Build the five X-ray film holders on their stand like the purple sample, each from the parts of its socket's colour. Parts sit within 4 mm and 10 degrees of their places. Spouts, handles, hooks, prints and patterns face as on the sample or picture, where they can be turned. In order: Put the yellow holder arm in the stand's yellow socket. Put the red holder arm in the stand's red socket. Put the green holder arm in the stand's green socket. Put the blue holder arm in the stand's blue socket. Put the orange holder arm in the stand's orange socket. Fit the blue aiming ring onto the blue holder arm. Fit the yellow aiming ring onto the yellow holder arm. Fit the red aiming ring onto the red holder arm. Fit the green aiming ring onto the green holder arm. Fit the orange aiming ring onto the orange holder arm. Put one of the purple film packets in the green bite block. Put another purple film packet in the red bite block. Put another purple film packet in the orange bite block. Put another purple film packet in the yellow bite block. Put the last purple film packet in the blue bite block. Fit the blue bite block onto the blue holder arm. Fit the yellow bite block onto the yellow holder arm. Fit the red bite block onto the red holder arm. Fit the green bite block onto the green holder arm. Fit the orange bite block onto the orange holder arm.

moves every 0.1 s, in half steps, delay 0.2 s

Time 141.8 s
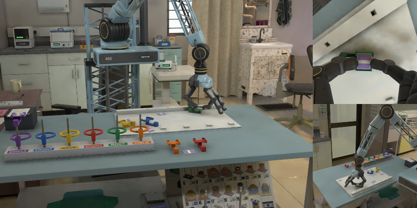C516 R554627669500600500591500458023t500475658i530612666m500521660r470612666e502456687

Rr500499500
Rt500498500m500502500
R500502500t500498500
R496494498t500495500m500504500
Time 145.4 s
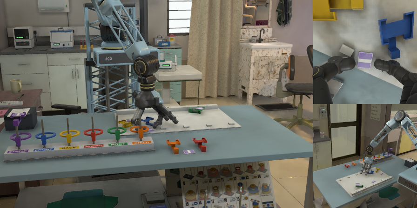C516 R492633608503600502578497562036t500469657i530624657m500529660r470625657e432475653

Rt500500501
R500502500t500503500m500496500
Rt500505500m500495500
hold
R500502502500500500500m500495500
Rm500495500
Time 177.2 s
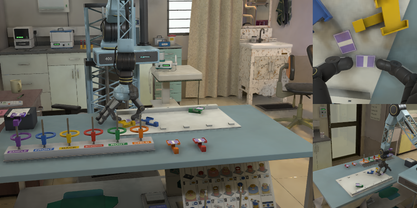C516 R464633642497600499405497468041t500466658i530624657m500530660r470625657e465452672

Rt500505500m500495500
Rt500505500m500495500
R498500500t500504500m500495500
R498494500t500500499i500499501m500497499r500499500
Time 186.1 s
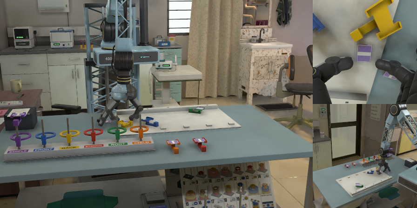C516 R462631638497600499405497469047t500462658i530614665m500533660r470612668e463451673

R465466506500446500500t500504500i500503497r500508493
R463472508500442500500i500504496r500506494
R461478508500440500500r500503497
R459482510500438500500i500505496
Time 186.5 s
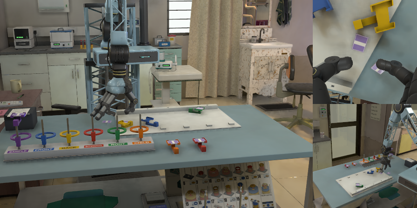C516 R457624639497600498418497443046t500464658i530621660m500533660r470620662e456445677

R459488510500438500500r500503497
R461492508500438500500r500506494
R463502506502444500500i500501499e436502499
R467510507502450500500
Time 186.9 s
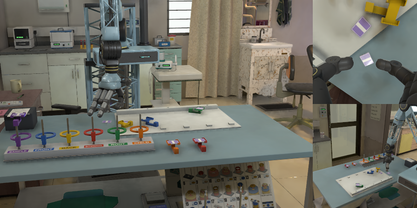C516 R448620641498600497451496413044t500465658i530624658m500532660r470618663e444442680

R475520505500464500500
R487524505500478500500
R496518502
R498506500500498500500
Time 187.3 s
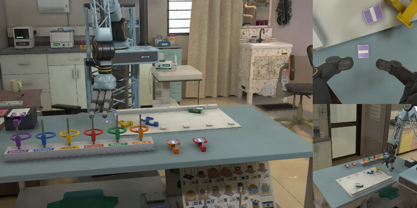C516 R442622642500600497486497401044t500465658i530625656m500532660r470619662e433443679

hold
hold
R502516502500500500500t500503500m500498500
R504534502500498500500t500502500m500499500
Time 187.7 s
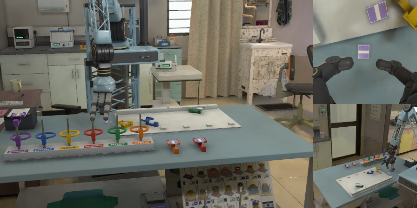C516 R441624642500600497490497401044t500465658i530625657m500532660r470619662e433444678

R504542502t500504499i500497502m500496499r500504496
R502540502t500502500i500499500m500499500r500506495
R500532502t500501500m500499500
R500524500t500503499i500499502m500496499r500504496
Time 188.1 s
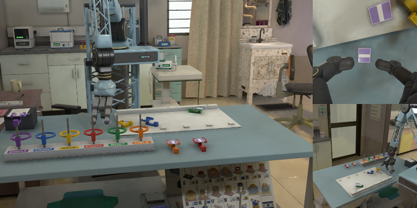C516 R442630643500600497491497400039t500468658i530623658m500530660r470618662e436450672

Rt500499500i500501499m500499500r500503497
Rt500502499i500499502m500496499r500500499
R500500500t500500501i500501499m500501501r500502498
Ri500501499
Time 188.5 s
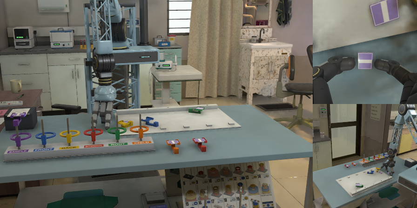C516 R442634643500600497491497400036t500469657i530623658m500528659r470623658e437452669

Ri500501499m500501501
hold
R500502500t500503500m500497500
R500504500t500505500m500495500
Rm500495500
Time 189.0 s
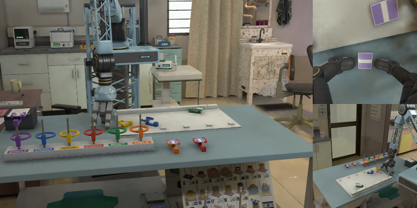C516 R442634643500600497491497400036t500469658i530625657m500528660r470625657e437452669

R500504500m500495500
Rt500502501m500495500
Rt500502501m500495500
Rt500502501m500495500
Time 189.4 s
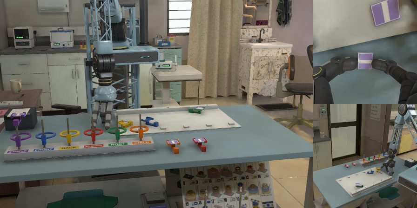C516 R442635643500600497491497400025t500474657i530625657m500522660r470625657e437453669

Rt500499500i500499501m500498499r500499501
R500498498t500501499i500495504m500495497r500496504
R500490498i500493506r500494505
R505476494500504500500t500504499i500492506m500494498r500493506
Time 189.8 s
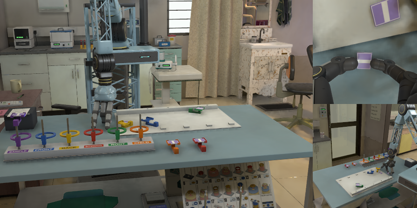C516 R442634643500600497491497400023t500474658i530624658m500520660r470624657e437452669

R511462489500510500500t500505498i500492506m500494498r500492506
R523452472500524500500i500492506m500493498r500492506
R539446456502540498500t500506498i500492505m500492497r500492506
R553448441502552498500t500507497i500492505m500491496r500492505
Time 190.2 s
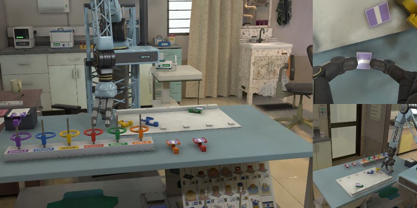C516 R443629641499600497486497401023t500474658i530615664m500520660r470616664e437449672

R559458436502558498500i500492505m500490495r500492505
R561470434502560498500t500507497i500492504m500489495r500492505
R559484434502560498500i500492504r500492505e547512489
R550500443502550498500i500492504r500492504e542522480
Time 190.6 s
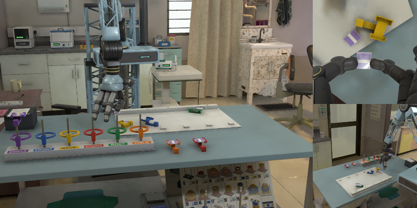C516 R454619629500600498450499414023t500474658i530606670m500520660r470607670e442445677

R537516460502536500500e533526475
R520526478500520500500i500495503r500496502e521526476
R507526491r500496501
R500520498
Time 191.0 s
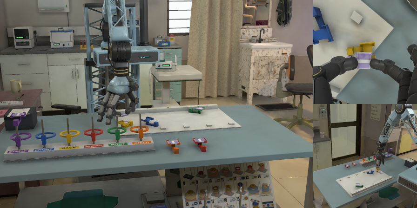C516 R464620619500600501424500435023t500474658i530597675m500520660r470598675e451449673

hold
R500502502
hold
hold
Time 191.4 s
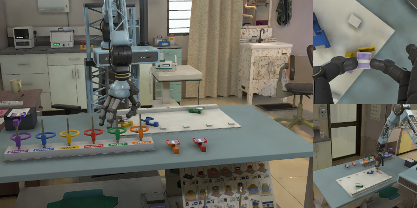C516 R464623618500600500424500436023t500474658i530595676m500520661r470594676e452452670

R498494498500496500500
R496488498500492500500
R495488493500486500500
R495492493500482500500
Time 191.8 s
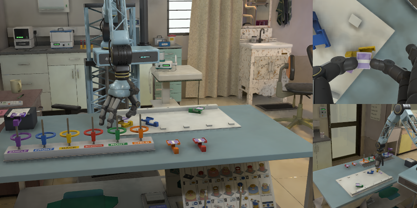C516 R464622618500600500425500433023t500474658i530595676m500520661r470594676e451451671

R497498494500482500500
R496502496500484500500
R496508498500490500500
R498510498
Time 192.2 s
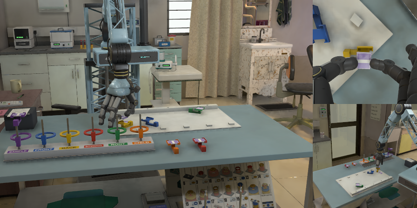C516 R463621617500600500434500425023t500474658i530595676m500520661r470594676e449451671

R500508500
hold
hold
R500500500
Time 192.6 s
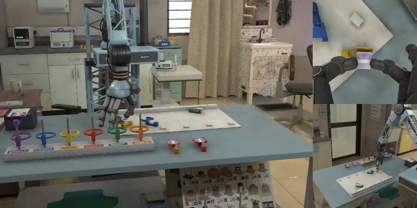C516 R463623616500600500436500424023t500474658i530595676m500520661r470594676e449452670

hold
R500504500500498500500
R500510498
R500512498500498500500
R500512500
hold
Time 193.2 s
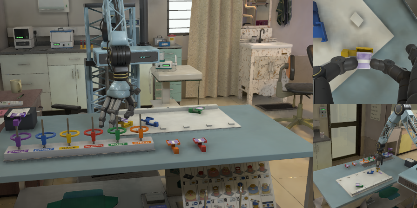C516 R463624616500600500436500423023t500474658i530595676m500520661r470594676e449453669

hold
hold
R500500500t500510495m500487494
R500504500m500486494
R500506500
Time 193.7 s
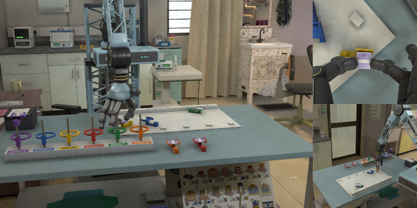C516 R463625616500600500437500423023t500474658i530595676m500520661r470594676e449454668

R500508500m500485493
R500512500
R500516500
R500514500
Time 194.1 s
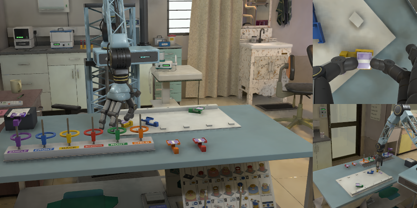C516 R463626616500600500437500423023t500474658i530595676m500520661r470594676e449454668

R500512502
R500508502t500508496i500501499m500490496r500502500
R500504502t500505498i500505497m500494499r500506498
R500502502i500511495r500511495
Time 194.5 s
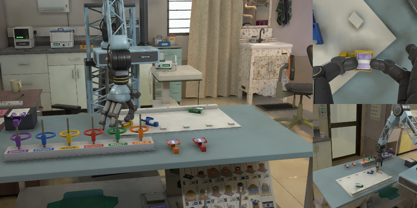C516 R463627616500600499436500423022t500474658i530595676m500520660r470594676e450455667

Ri500513494r500512494
Rt500504498i500511494r500511494
Ri500507496r500507495
Rt500503499i500503498m500495499r500503498
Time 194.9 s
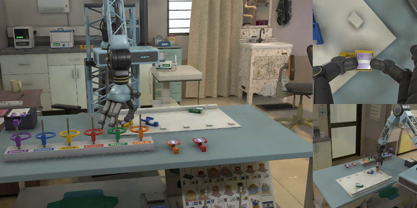C516 R463627616500600500436500423022t500475658i530607671m500520661r470606671e450455667

R500504502t500501500i500499501m500498500r500498501
R500506502t500499500i500496503m500501500r500496503
hold
Rt500498500m500502500
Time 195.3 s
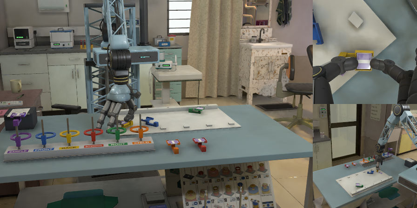C516 R463627616500600500436500423022t500474658i530611668m500520661r470610668e450455667

hold
R498500500500502500500t500496500i500499500m500503500
R500492502500504500500t500493501i500505496m500509500r500506496
R499484506500506500500t500493500i500509493m500508500r500512492
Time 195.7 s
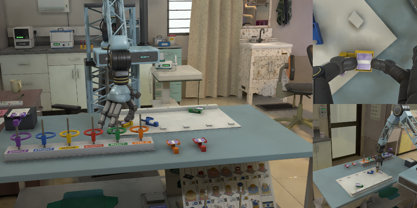C516 R463628616500600500437500423026t500473658i530607671m500522660r470606671e450456667

R500476514500512500500t500497500i500513490m500504500r500513490
R503472525500522500500t500501500i500512491r500511491
R506472541500538502500i500509493
R506474555500552502500i500506495r500507494
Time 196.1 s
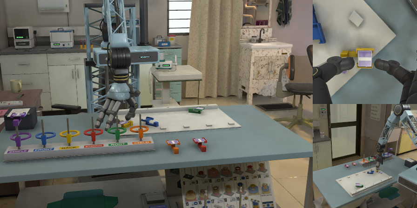C516 R463625617500600500433500426039t500467658i530615665m500529661r470617664e450453669

R506484559498556504500
R504496557498554504500r500507494
R505512543500542502500
R503518526502526502500
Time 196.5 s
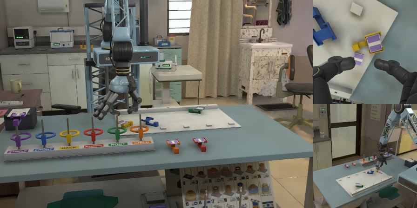C516 R464620627499600498412498453037t500469658i530624658m500529661r470620661e458446677

R499516512502512500500
R500506504
hold
hold
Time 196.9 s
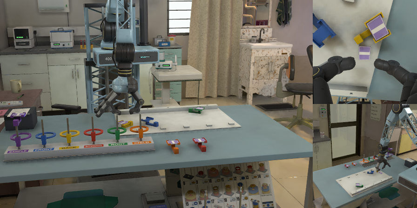C516 R464623634497600499404497473036t500469658i530625657m500529661r470624657e463446678

R500516500
R500532500500500502500
R500540500
R500538500
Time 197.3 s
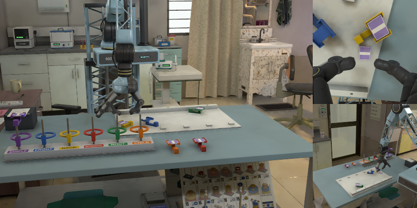C516 R464624634498600499404497473036t500469658i530625657m500529661r470625657e463447677

R500530502
R500522502
R500512500
hold
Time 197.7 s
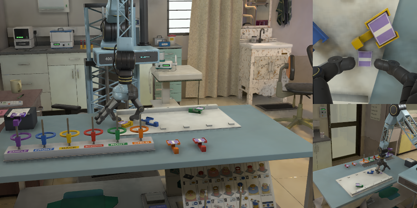C516 R464631634497600499404497473036t500469658i530625657m500529661r470625657e465453672

R498500500
hold
Rt500501500m500498499
R500502500t500505500m500494499
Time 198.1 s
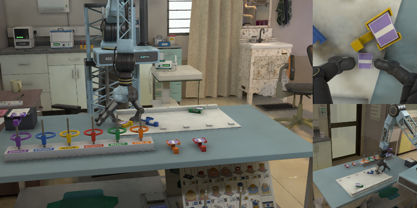C516 R464633634497600499404497473036t500469658i530625657m500529661r470625657e465454671

R498504502
Rm500495500
Rm500495500
Rt500502501
Rt500503500m500495500
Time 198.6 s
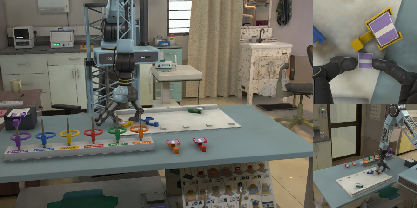C516 R464633634497600499404497473027t500473657i530625657m500523660r470625657e465454671

Rt500499500m500499500
R500502500t500501499i500498502m500496498r500499501
R500494500t500503498i500493506m500493496r500495504
R502482498500502500500t500505498m500491495r500491508
R508466497500510500500i500492506m500491496
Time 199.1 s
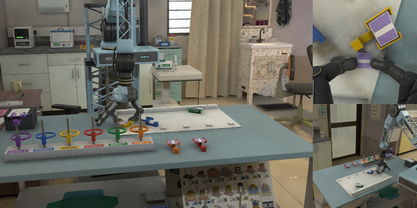C516 R464633634497600499404497473023t500474657i530624657m500520660r470625657e465454671

R521458496500520500500t500507498i500492506m500490496r500492506
R539454492500536500500i500492506r500492506e528472535
R554454488500552498500t500507497i500492505r500492506e540476539
R562460487500564498500i500492505r500492505e554484536
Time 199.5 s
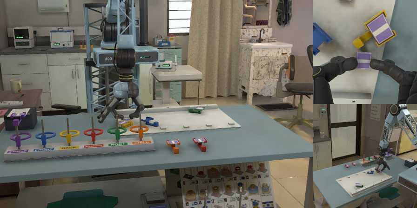C516 R467626634497600499401497483023t500474658i530614665m500520660r470614666e468448677

R568468485500568498500i500492505r500496503e563492533
R568482485500566498500i500492505e564502525
R562494487500560498500i500492504r500498501
R545512491500548498500r500500499
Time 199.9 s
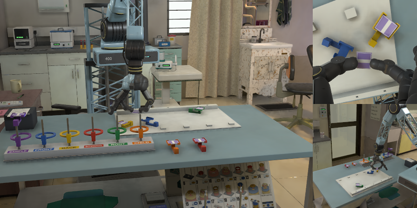C516 R478619631498600500403498523023t500474658i530606671m500520660r470606671e477446683

R531524493498532500500
R515528496498516500500i500496502
R506524499
hold
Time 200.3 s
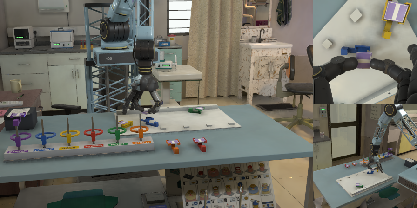C516 R489620629499600500417499556023t500474658i530598675m500520660r470602674e487450684

R498504500
hold
hold
R500504500
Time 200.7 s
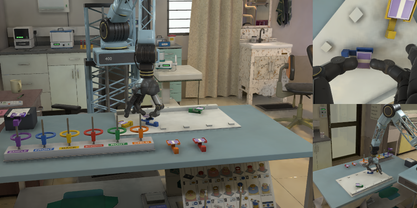C516 R489623629500600500418500558023t500474658i530595677m500520660r470602674e488452682

R500508502500502500500
R500512502
R500510502
R500506500
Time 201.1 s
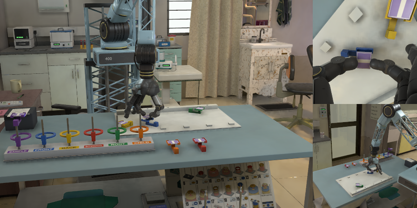C516 R489624629500600500419500558023t500474658i530595677m500520660r470602674e489453681

hold
hold
hold
R500500500t500509495m500487494
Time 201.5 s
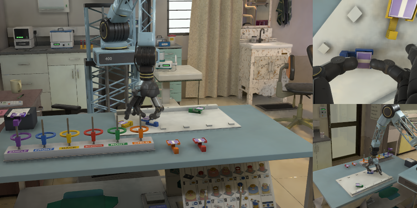C516 R489626629499600500419500558023t500474658i530595677m500520660r470602674e489453681

R498502500500498498500
R498506500t500510495m500486493
R498508500
R500512500
R500514500
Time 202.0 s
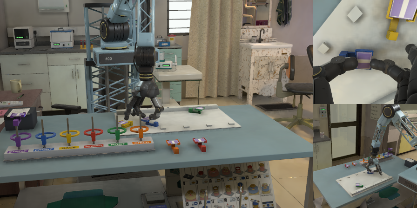C516 R489626629500600500418500558023t500474658i530595677m500520660r470602674e488453680

R500514500
hold
R500508502t500507497i500502499m500490497r500507495
R500504502t500504499i500506497m500493499r500510494
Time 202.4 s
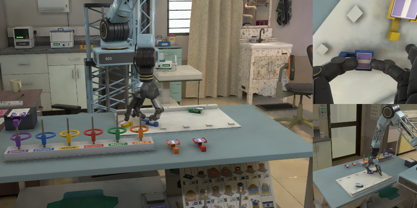C516 R489627629500600500418501558023t500474658i530595677m500520659r470602674e488454679

R500502502i500511494m500494499r500512492
Ri500513493r500513491
Rt500504498i500511494r500510493
R498504500i500508495r500508494
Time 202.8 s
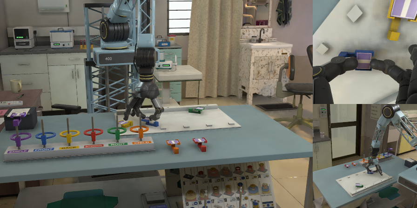C516 R489627629500600500418500558023t500474658i530602673m500520660r470608670e488454679

Rt500503499i500503498m500496499r500504497
Rt500501500i500498501m500498500r500498501
R500506500t500499500i500496503m500501500r500496503
hold
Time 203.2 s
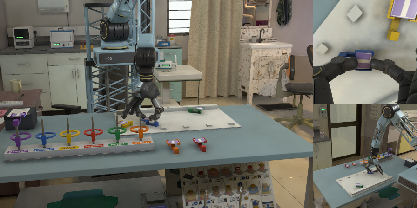C516 R489627629500600500418500558023t500474658i530611668m500520660r470615665e488454679

Rt500499500m500502500
Rt500498500
R498502500t500496500i500499500m500504500
R498496500t500493501i500505496m500508500r500505496
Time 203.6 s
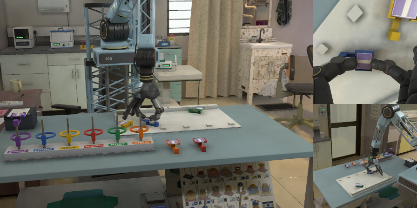C516 R489628629500600500418500558025t500473658i530607670m500522660r470611668e488454679

R498488500i500512492r500508494
R500478500t500498500i500514490m500504500r500506495
R500472500t500501500i500511491r500505496
R500470500i500505495r500506494
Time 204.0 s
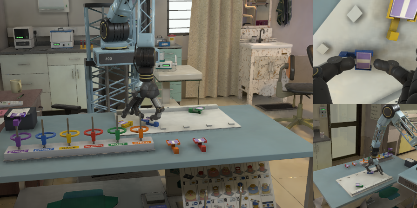C516 R489626629500600500418500558037t500468658i530615665m500528660r470614666e488454680

R500474502r500508493
R500484500i500509492
R500494500
hold
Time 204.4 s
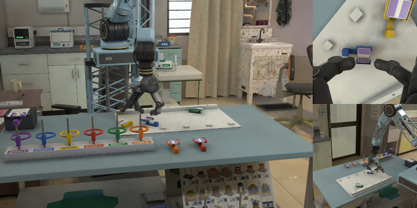C516 R489620629500600500418501558036t500469658i530618662m500529660r470623658e487450684

Ri500504496
Ri500502498m500500501
Rt500493507m500507507
Rt500475518m500526517
Rt500452520m500547519
